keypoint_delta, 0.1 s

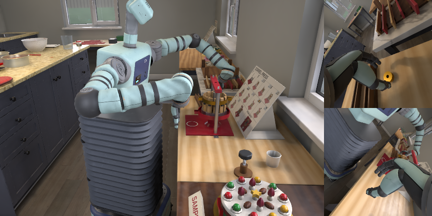R 46 429 877, -1 100 0, 6 0 100, 44, tips 13 11 105, 20 67 106, 6 68 106. L 370 582 1642, -1 100 0, 44 1 -90, 50, tips 13 -8 105, 20 -71 105, 6 -70 105. Base. Camera 629, -1 39 92, 100 2 0

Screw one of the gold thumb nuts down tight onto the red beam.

R500500500499500496500500505t500500500i500500500m500500500 L499511500501501499502501499t500500500i500500500m500500500 B500500500
